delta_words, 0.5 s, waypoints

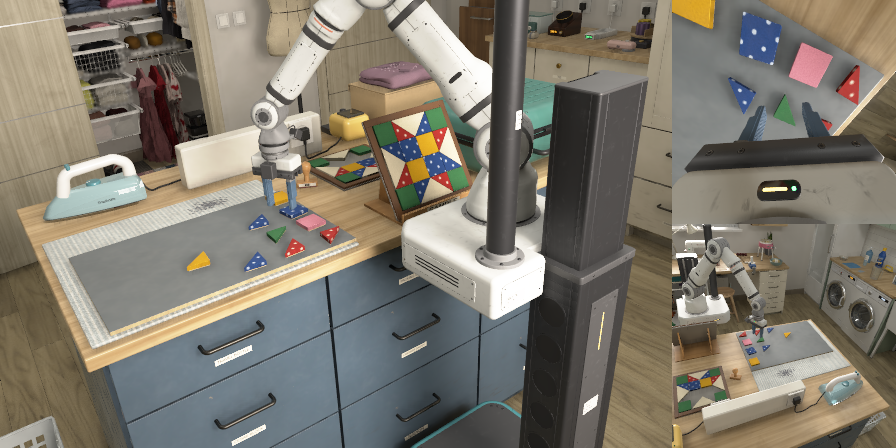R -179 596 1335, 0 100 1, 89 0 -45, 51. Base. Camera 683, -3 45 89, 100 8 0

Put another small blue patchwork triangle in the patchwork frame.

R left 48 down 27 near 162 tipnear 1 ccw 10 B500500500
